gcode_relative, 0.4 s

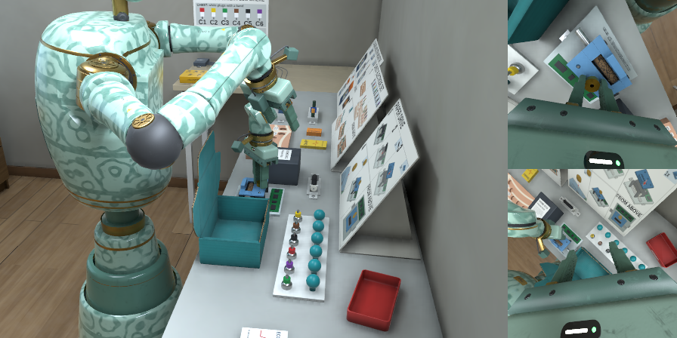R 442 -220 319, 37 37 -85, 71 -71 0, 60. L 403 -13 60, 0 0 -100, -47 88 0, 25. Base. Camera 352 -1306 721, 2 90 -43, 100 -2 0

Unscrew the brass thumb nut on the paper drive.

T2 G91 G1 X0.2 Y-0.3 Z0.1 A-0.5 B0.1 C47.6 S0.0
M100 (base) 0.1 -0.2 0.0
